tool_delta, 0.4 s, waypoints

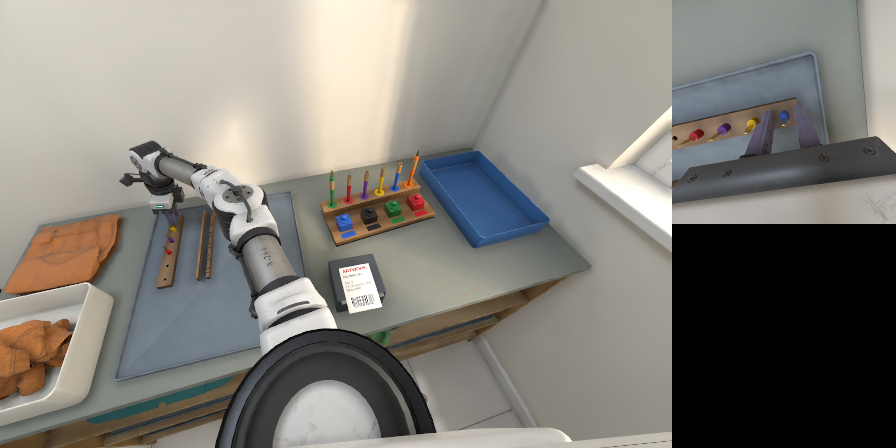R -505 610 518, -20 98 -4, -22 -1 97, 28. Base. Camera 1463, 0 78 63, 100 0 0

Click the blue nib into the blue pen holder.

R500500500500500500472
